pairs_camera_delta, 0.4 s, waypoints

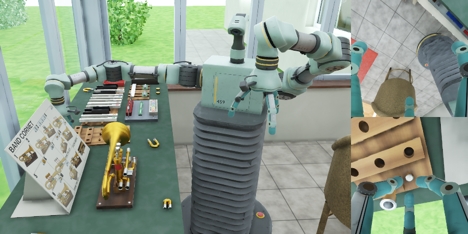R -535 72 1432, 0 90 43, -65 32 -69, 26, tips 0 -21 147, 18 11 147, -19 11 146. L 246 0 881, 0 90 43, -94 -15 31, 142, tips 0 82 147, 71 -41 147, -71 -41 147. Base. Camera 735, 0 -90 -43

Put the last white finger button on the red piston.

R: position x=+0 y=+29 z=+14 rotation rx=+0.0 ry=-3.1 rz=-1.6 grip=-10 thumb thumb_x=+0 thumb_y=+7 thumb_z=+0 index index_x=-4 index_y=-3 index_z=+0 middle middle_x=+4 middle_y=-2 middle_z=+0 | L: position x=+0 y=+0 z=+0 rotation rx=+0.1 ry=+0.0 rz=+0.0 | base forward=+0 left=+0 turn_left=+0.0
